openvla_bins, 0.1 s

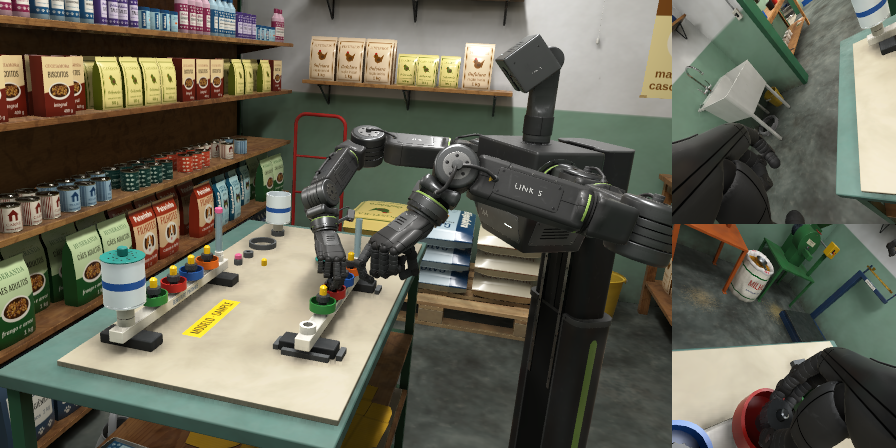R -5 133 1331, -7 95 30, 32 30 -90, 21, tips 13 20 105, 20 53 105, 5 53 106, -8 33 55, -18 33 50. L 78 91 905, -5 96 28, 91 -7 41, 28, tips 13 -11 90, 13 -68 92, 5 -37 62, -9 -34 55, -18 -33 50. Base. Camera 598, 5 -96 -28

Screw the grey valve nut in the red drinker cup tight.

128 128 128 127 154 135 15 128 130 127 128 127 128 128 127 127 128 128 128 128 128 128 128 128 128 128 128 128 91 128 128 128 128 128 128 128 128 128 128 128 128 128 128 128 128 128 128
